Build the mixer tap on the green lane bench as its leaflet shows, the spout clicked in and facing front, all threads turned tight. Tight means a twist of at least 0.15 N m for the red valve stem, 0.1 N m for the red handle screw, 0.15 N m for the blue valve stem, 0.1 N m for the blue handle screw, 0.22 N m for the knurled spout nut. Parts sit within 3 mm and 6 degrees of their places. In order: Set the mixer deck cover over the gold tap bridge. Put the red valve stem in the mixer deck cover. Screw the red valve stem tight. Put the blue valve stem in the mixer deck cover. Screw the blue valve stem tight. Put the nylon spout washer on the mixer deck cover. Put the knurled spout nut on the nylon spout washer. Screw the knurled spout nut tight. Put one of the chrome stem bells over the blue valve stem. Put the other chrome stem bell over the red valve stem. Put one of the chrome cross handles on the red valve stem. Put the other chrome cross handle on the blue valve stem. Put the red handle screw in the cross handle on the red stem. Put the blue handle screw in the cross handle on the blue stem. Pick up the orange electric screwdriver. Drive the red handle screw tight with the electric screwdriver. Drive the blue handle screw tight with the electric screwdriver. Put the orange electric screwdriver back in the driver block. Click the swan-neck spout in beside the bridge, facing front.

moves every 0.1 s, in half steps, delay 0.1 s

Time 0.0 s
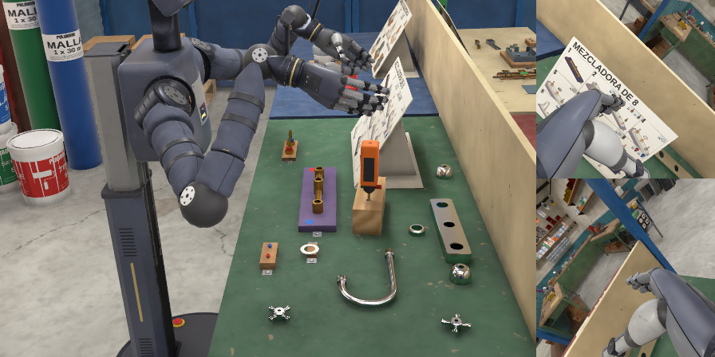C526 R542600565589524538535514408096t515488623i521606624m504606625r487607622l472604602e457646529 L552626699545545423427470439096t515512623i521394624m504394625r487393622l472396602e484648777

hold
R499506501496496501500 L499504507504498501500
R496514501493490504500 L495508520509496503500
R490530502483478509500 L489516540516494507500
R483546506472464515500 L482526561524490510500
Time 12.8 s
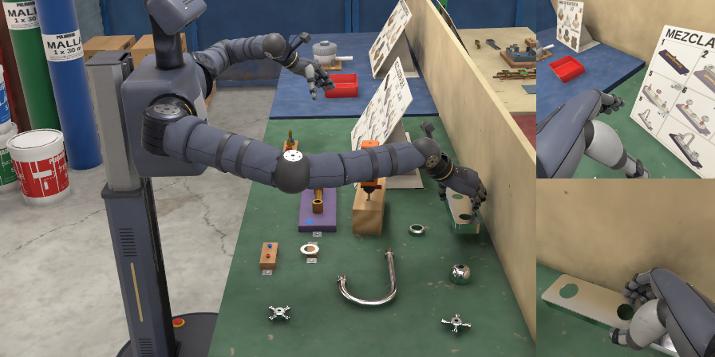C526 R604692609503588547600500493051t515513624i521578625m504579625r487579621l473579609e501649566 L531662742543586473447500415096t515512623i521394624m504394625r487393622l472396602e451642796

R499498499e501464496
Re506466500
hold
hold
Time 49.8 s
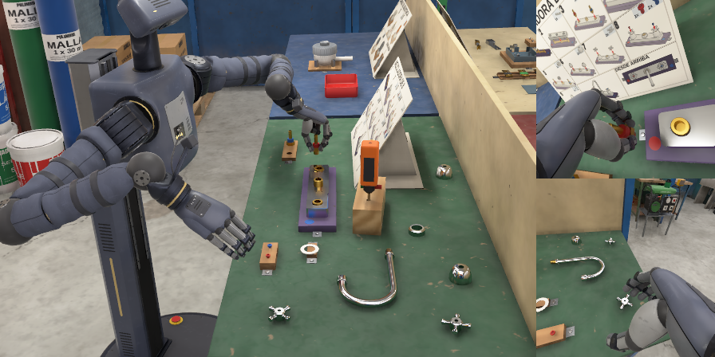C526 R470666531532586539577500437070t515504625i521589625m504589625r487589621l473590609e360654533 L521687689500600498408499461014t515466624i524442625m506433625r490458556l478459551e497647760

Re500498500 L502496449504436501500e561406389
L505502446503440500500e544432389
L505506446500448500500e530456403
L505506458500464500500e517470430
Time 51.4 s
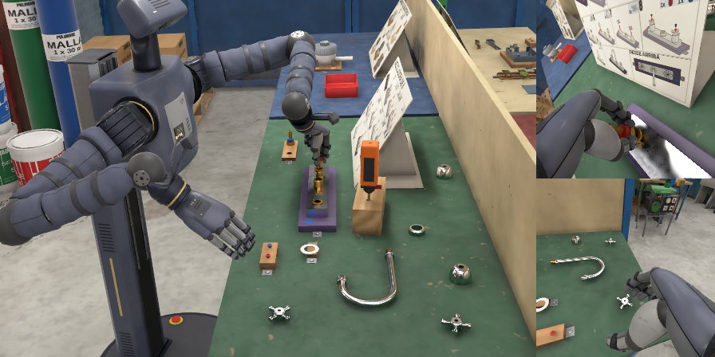C526 R470666531532586539577500437070t515504625i521589625m504589625r487589621l473590609e360654533 L523690671500600500450500413014t515466624i524442625m506433625r490458556l478459551e513622725

L499510501t501485495i499507497m500508497r500499499e498488493
Le500496497
hold
hold
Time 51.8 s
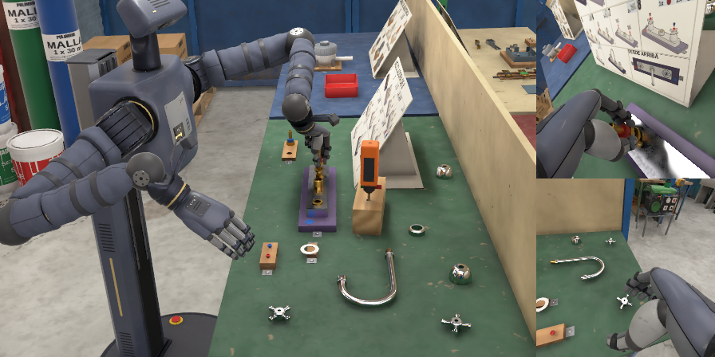C526 R470666531532586539577500437070t515504625i521589625m504589625r487589621l473590609e360653533 L523691671501600500450500413014t515466624i524442625m506434624r490457556l478459551e512619724

hold
L497502503e499494499
L499500501e497484497
Le497482494
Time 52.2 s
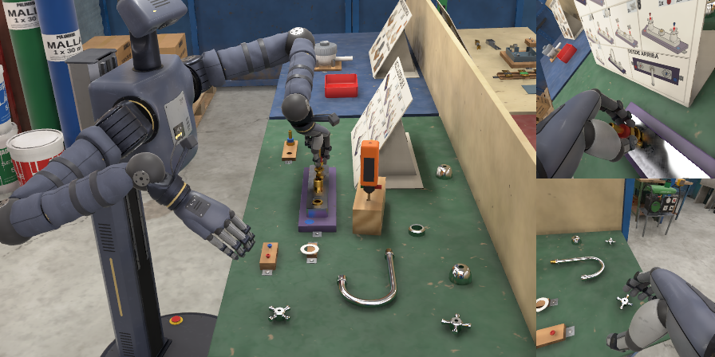C526 R470666531532586539577500437070t515504625i521589625m504589625r487589621l473590609e360653533 L523691671500600500450500413014t515467624i524442625m506434624r490457555l478459551e512618724

L501500501
Le497484497
L500502503e496480496
L499502504e496482496
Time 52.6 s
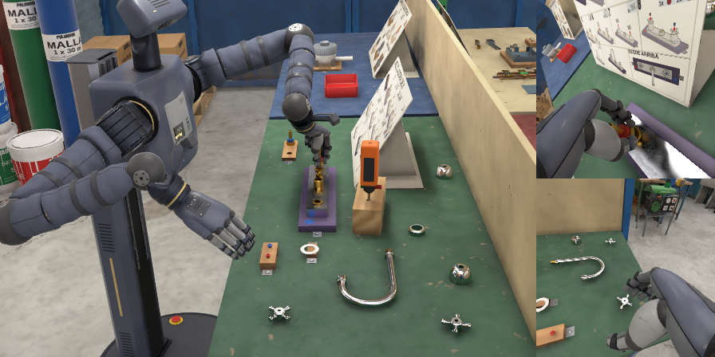C526 R470666531532586539577500437070t515504625i521589625m504589625r487589621l473590609e360653533 L523690671500600500450500413014t515467624i524442625m506434624r490457555l478459551e512615723

Le496484496
L497502503
hold
L497502500
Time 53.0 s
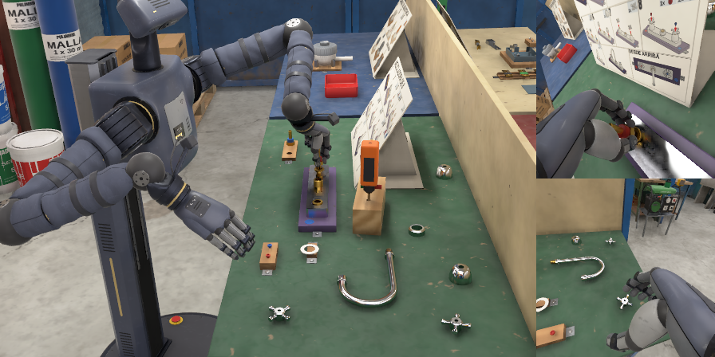C526 R470666531532586539577500437070t515504625i521589625m504589625r487589621l473590609e360654533 L523690671500600500450500413014t515466624i524442625m506433624r490457555l478459551e511612722

L499502499
L500502497
L500502497
L500502497
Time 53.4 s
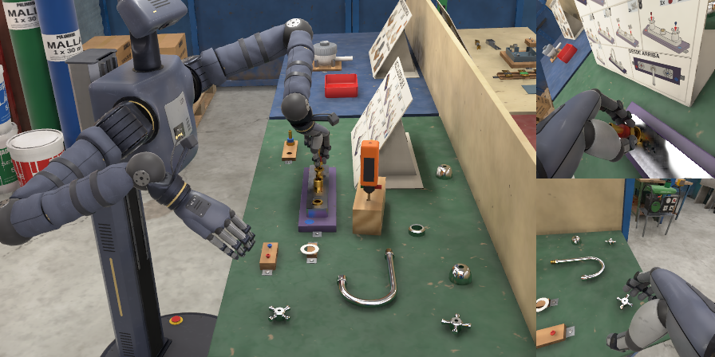C526 R470666531532586539577500437070t515504625i521589625m504589625r487589621l473590609e360654533 L522691671500600500450500413014t515466624i524442625m506433624r490457555l478459551e511612722

hold
L501500499
hold
L503502500
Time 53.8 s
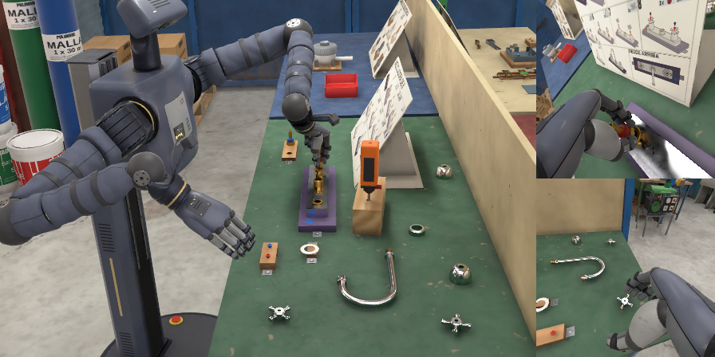C526 R470666531532586539577500437070t515504625i521589625m504589625r487589621l473590609e360654533 L523690671500600500450500413014t515466624i524442625m506433624r490457555l478459551e511612721

hold
L500500503
L499500501
L499502501
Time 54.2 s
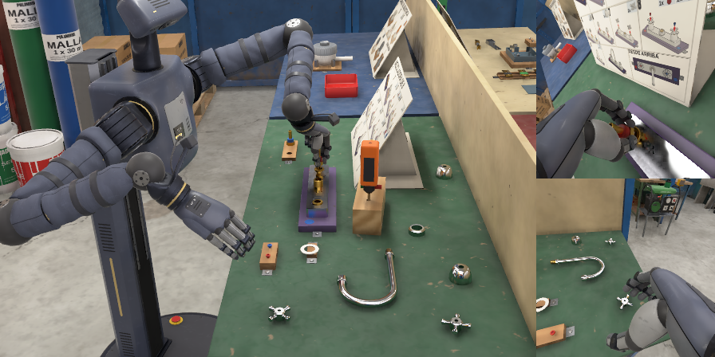C526 R470666531532586539577500437070t515504625i521589625m504589625r487589621l473590609e360654533 L523690671500600500450500413014t515466624i524442625m506433624r490457555l478459551e511612722

L500506500
hold
L499508501i499506499
hold
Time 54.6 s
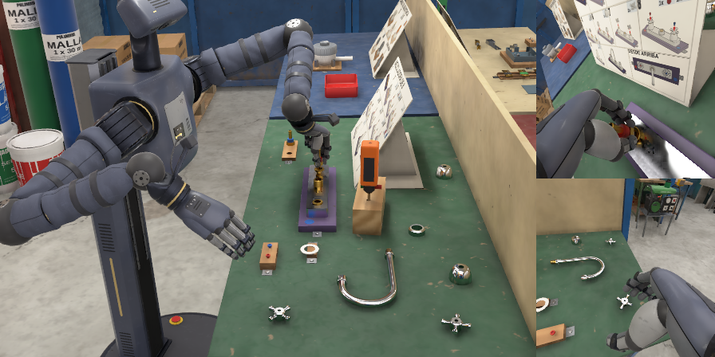C526 R470666531532586539577500437070t515504625i521589625m504589625r487589621l473590609e360654533 L523691671500600500450500413014t515466624i524442625m506433624r490457555l478459551e511612721

hold
hold
L499498501
L499492501
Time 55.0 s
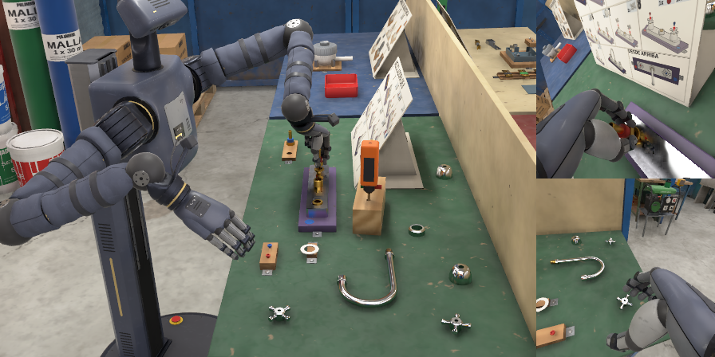C526 R470666531532586539577500437070t515504625i521589625m504589625r487589621l473590609e360654533 L523691671500600500450500413013t515466624i524443625m506433624r490457555l478459551e511612721

hold
L500494500
L500496500
hold
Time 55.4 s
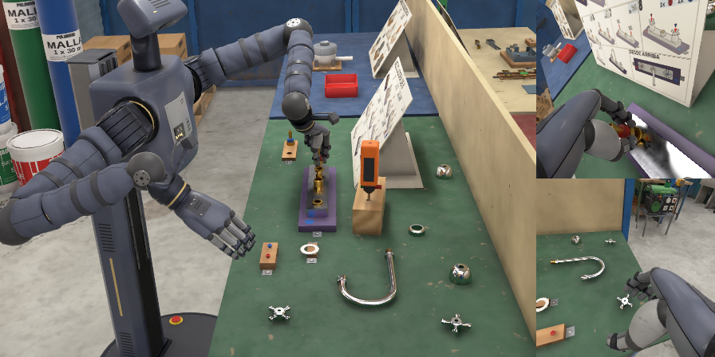C526 R470666531532586539577500437070t515504625i521589625m504589625r487589621l473590609e360654533 L522690671500600500450500413014t515466624i524442625m506433625r490457555l478459551e511612722

hold
L499498501497500497500
L499498501493500493500
L499498501491500492500
L497498500493500493500
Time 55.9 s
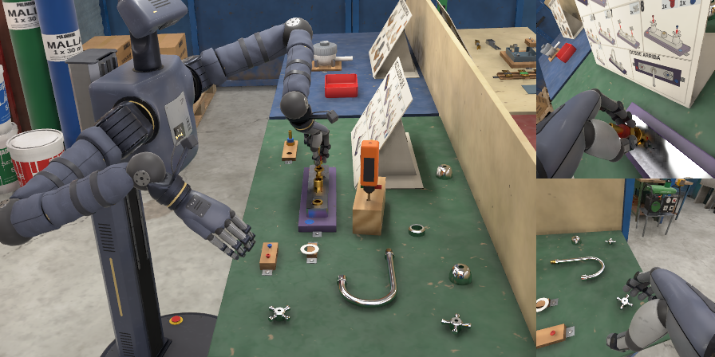C526 R470666531532586539577500437070t515504625i521589625m504589625r487589621l473590609e360654533 L523689671502600497450499413014t515466624i524442625m506433625r490457555l478459551e511611723

L500502500496500496500
L500506500
L499510501
L499510501
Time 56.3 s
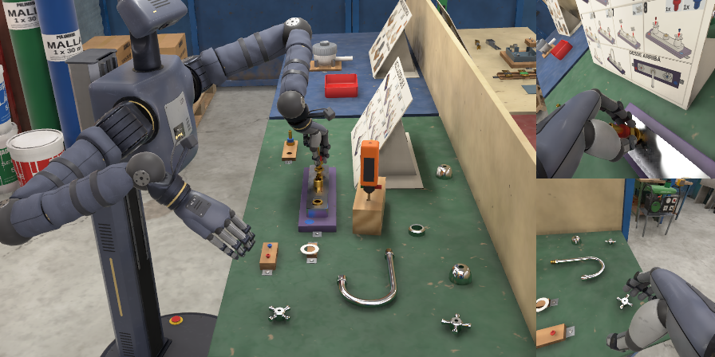C526 R470666531532586539577500437070t515504625i521589625m504589625r487589621l473590609e360654533 L523690671506600494450497413014t515466624i524442625m506433625r490457555l478459551e510612725

L499510501
L499512501500500500500
hold
L497502503
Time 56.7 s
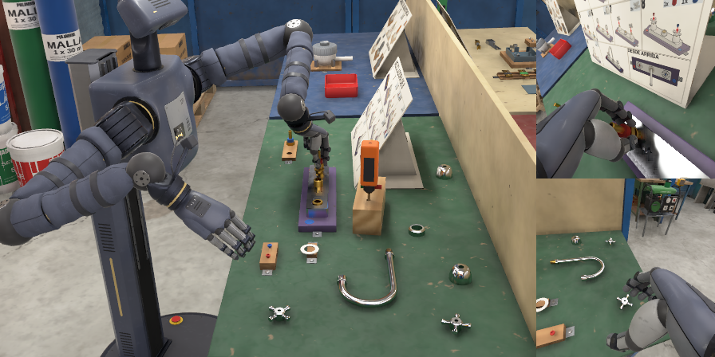C526 R470666531532586539577500437070t515504625i521589625m504589625r487589621l473590609e360654533 L523692670506600494450498414014t516466624i525442626m506434624r490457555l478459551e511613724

hold
hold
L499502501
L500502500
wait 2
L499502499500522500500t501475490i497512495m500512496r500500501l501500501
L497502500500550500500t503465482i496518491m499517493e490486524
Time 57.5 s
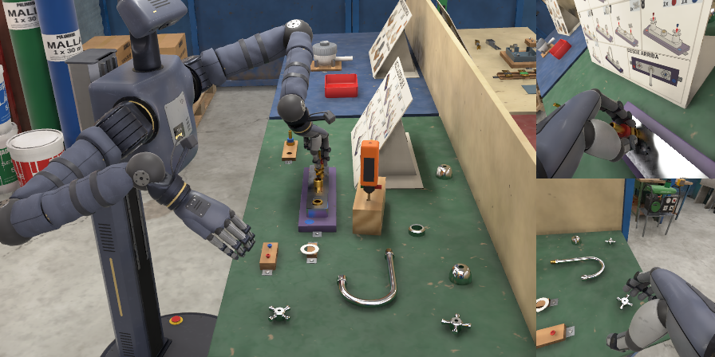C526 R470666531532586539577500437070t515504625i521589625m504589625r487589621l473590609e360654533 L523692670506600494450498414014t516466624i525442626m506434624r490457555l478459551e511613724

L497502500500576500500t503464482m499518493
L496502501500596500500
L496502504499606501500i495515494m501519493r499499499l500500499e464494594
L497502506499608501500i497504498m502521491
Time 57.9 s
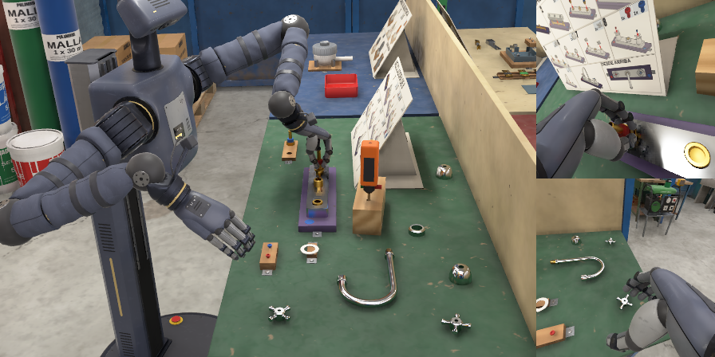C526 R470666530532586539577500437070t515504625i521589625m504589625r487589621l473590609e360654533 L522692670502600492414498449006t517463623i524451622m504433624r490457557l479459552e508611733

L497502506497608500500e448534620
L500502506499606499500i498503499m500523490
L503502508499598499500
L503502508500590500500
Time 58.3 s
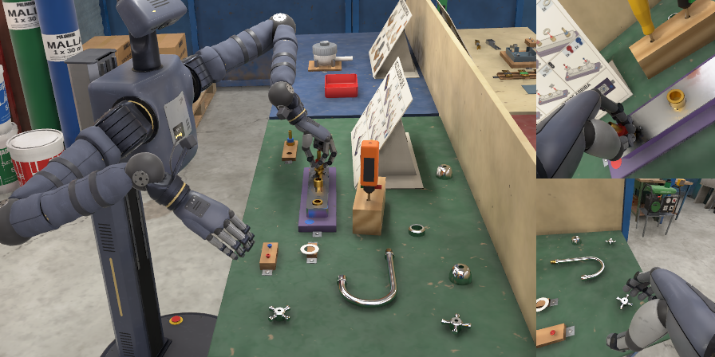C526 R469666531532586539577500437070t515504625i521589625m504589625r487589621l473590609e360653533 L520692670495600493403497525006t514463623i522452621m507431625r490457556l478459551e498615756

L504502507500580500500t505467482i499502499m499525489e467494537
L506502506497570500500e479484516
L507502504497562500500e490490507
L509502503499558499500i500499500m495526488e497512509
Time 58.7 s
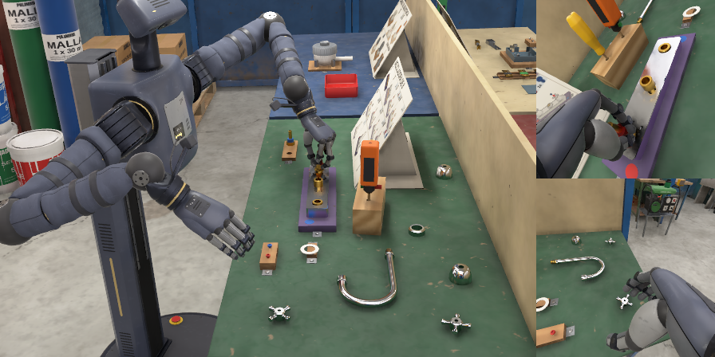C526 R469666531532586539577500437070t515504625i521589625m504589625r487589621l473590609e360654533 L520692671492600497434497575006t513463623i522453621m510431625r489457556l478459551e491614764

L510502501500560500500e506544508
L510502501500562500500e510558507
L509500503500564500500t501470484i497513493m506522490e514560500
L507500504499574499500t498471485i496516492m507520491e522562486
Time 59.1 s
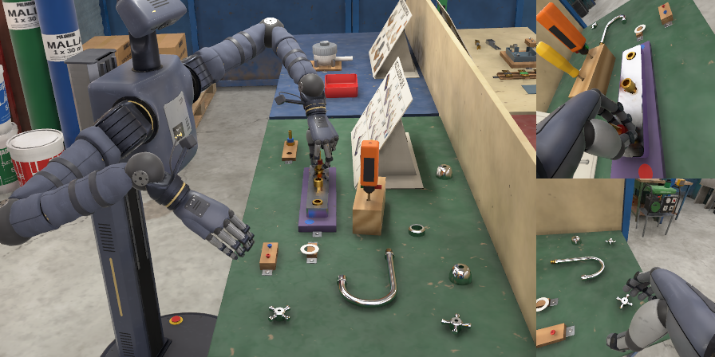C526 R469666531532586539577500437070t515504625i521589625m504589625r487589621l473590609e360653533 L520693672491600501473497596003t520460622i523448623m498435624r489457556l478459551e492621766

L509500503499592501500e538552464
L507500501499604501500t496470484i494512494m503522490e549532444
L506500500499608501500
L507500498500608500500
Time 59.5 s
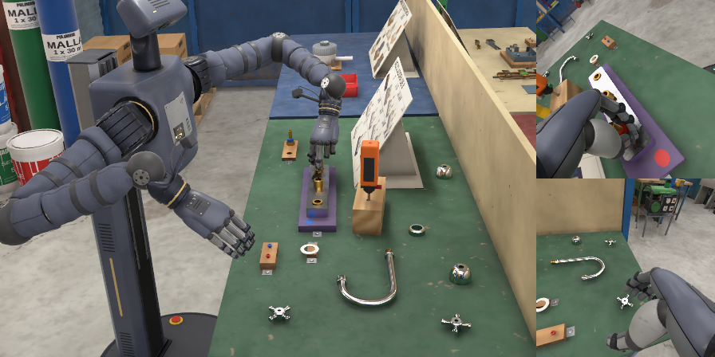C526 R470666531532586539577500437070t515504625i521589625m504589625r487589621l473590609e360654533 L521692673493600506536497593004t520461623i525452622m504433625r489457556l478459551e499631760

L506500497500608500500t496469483i494507496m502523489e551502410
L504500496500608500500
L504500496501608501500t495469483i495509495e537488410
L501500490501608501500
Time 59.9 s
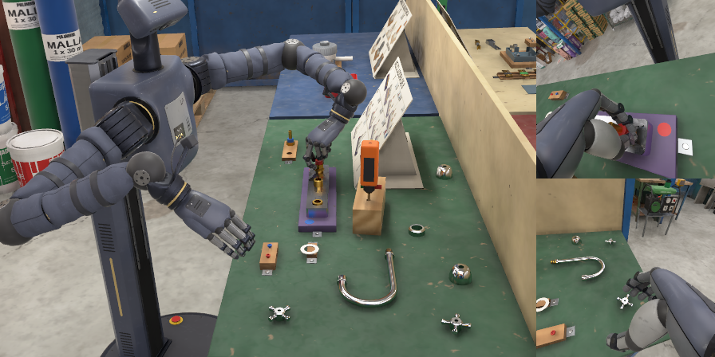C526 R470666531532586539577500437070t515504625i521589625m504589625r487589621l473590609e360654533 L522693674499600508591497541005t516462623i522453622m507431625r489457556l478459551e508632743

L500500489500608500500t504467483i500505497m496526488e523486422
L496500487500608500500t507466483i500502499e516474429
L494500489500608500500i500500501m497527487e510450429
L496500487500608500500t503468484i499504499m503524489e503446442
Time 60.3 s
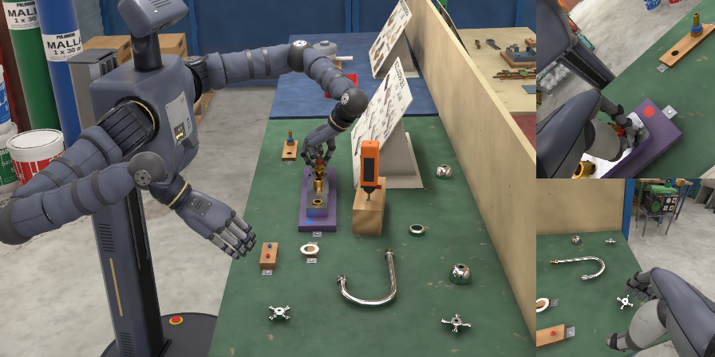C526 R470666531532586539577500437070t515504625i521589625m504589625r487589621l473590609e360654533 L524693674505600507593497464003t514463623i521457619m502432625r489457556l478459551e513629727

L493500487501610501500e501464459
L493500490501586501500t500482493i500502498m502513495e500482477
L491502494t500499500i500499500m498502500
Lt501501500i500497501m497500500
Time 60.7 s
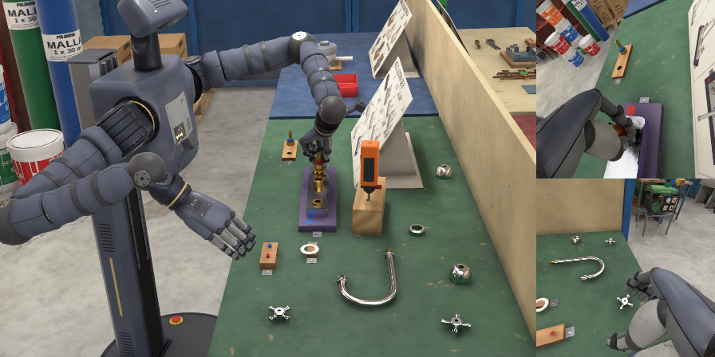C526 R470666531532586539577500437070t515504625i521589625m504589625r487589621l473590609e360653533 L525693672509600502546498411004t514463623i521457620m504432625r489457556l478459551e513620719

L491502497500500500500t500502500i500496501m498498500
L491502497500498500500t501502499i501494501m498497499
L491500497500496500500t501509500i502486503m500492500r500501502l500501501
Lt501513501i502476505m502488500r500502505l501502505
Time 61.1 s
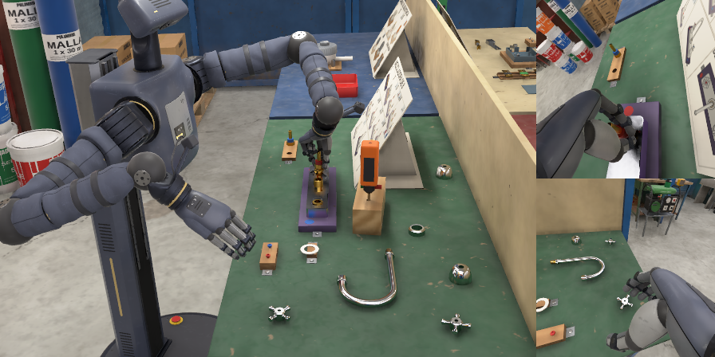C526 R470666531532586539577500437070t515504625i521589625m504589625r487589621l473590609e360654533 L525693672509600502543497410009t514466623i521456619m501430625r489457556l478459551e513620718

L492500500500498503500i503467506m503493500r500501504l500501504
L489502503500474503500i503463506m504499500r500502506l500501503
L493504504500430500500i500471502m503504500r500501505l501501504
L500500503500400500500i500497501m503506500l501501504e498512528
